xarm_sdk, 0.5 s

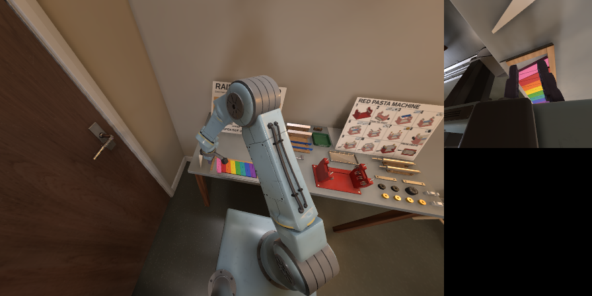R 401 350 54, 0 -1 -100, 99 -15 0, 29. Camera 12 201 724, 58 13 -80, 22 -98 0
arm.set_servo_cartesian([401.0, 349.6, 54.3, 179.9, 0.3, 81.2])
arm.set_gripper_position(348)

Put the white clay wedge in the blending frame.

arm.set_servo_cartesian([435.4, 385.1, 46.3, 179.9, 0.1, 142.5])
